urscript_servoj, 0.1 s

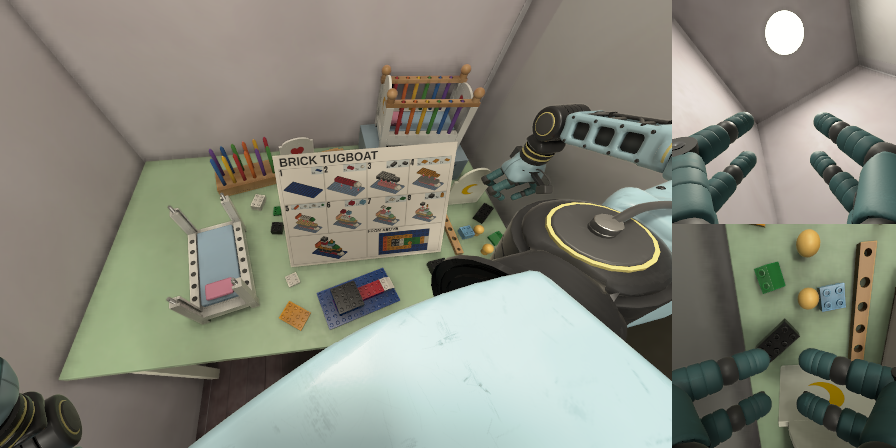R joints 78 112 -106 86 97 -66 -87, 216 -652 118, -2 1 -100, 51 86 0, 18, tips 19 -17 109, 19 17 109, -19 17 109, -19 -17 109. L joints -28 5 7 137 -9 64 98, 293 214 490, 14 -27 95, -2 -96 -27, 46, tips 19 31 131, 19 -32 131, -19 -31 131, -19 31 131. Torso joints 731. Base. Head -34 57. Camera 107 -40 659, 45 -31 -84, -57 -82 0
servoj([1.3648, 1.9574, -1.8417, 1.5029, 1.6921, -1.1433, -1.5266]) # right
rq_move(213) # right
set_thumb([0.019, -0.017, 0.109]) # right
set_index([0.019, 0.017, 0.109]) # right
set_middle([-0.019, 0.017, 0.109]) # right
set_ring([-0.019, -0.017, 0.109]) # right
servoj([-0.4902, 0.0882, 0.1255, 2.3867, -0.1650, 1.1208, 1.7178]) # left
rq_move(150) # left
set_thumb([0.019, 0.031, 0.131]) # left
set_index([0.019, -0.032, 0.131]) # left
set_middle([-0.019, -0.031, 0.131]) # left
set_ring([-0.019, 0.031, 0.131]) # left
set_torso([0.731])
set_base([0.000, 0.000, 0.0000])
set_head([-0.6018, 1.0004])

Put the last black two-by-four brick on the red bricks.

servoj([1.3794, 1.9118, -1.9100, 1.4542, 1.6878, -1.1237, -1.8943]) # right
rq_move(214) # right
set_index([0.019, 0.017, 0.110]) # right
rq_move(149) # left
set_thumb([0.019, 0.032, 0.130]) # left
set_middle([-0.019, -0.032, 0.131]) # left
set_ring([-0.019, 0.031, 0.132]) # left
